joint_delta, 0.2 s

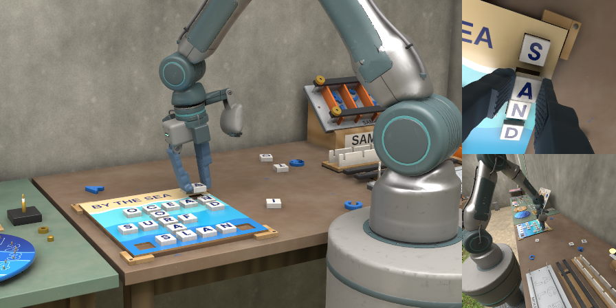R joints -14 29 112 -12 45 -143, 506 82 43, -5 -17 -99, -24 -96 17, 28. Torso joints 96. Base. Camera -692 1090 528, 71 -65 -26, -67 -74 0

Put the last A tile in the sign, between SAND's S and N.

R498506498492502508472 B500500500
